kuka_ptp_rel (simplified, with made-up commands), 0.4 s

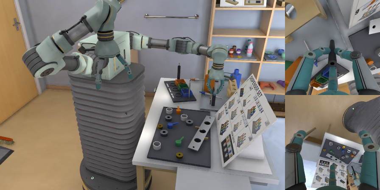R joints 169 72 -127 113 -129 165 57, 279 -419 1175, 0 0 -100, 0 100 0, 142, tips 0 -82 147, 71 41 147, -71 41 147. L joints 86 15 -77 55 -141 119 -82, 640 131 905, 0 0 -100, 16 -99 0, 14, tips 0 14 146, 13 -7 146, -13 -7 146. Torso joints 314. Base. Camera 726 -1138 1537, -35 81 -47, 92 38 -2

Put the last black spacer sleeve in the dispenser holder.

L: PTP_REL {A1 5.04, A2 8.81, A3 0.60, A4 19.84, A5 1.97, A6 9.61, A7 6.65}
L: GRIP(0.2)
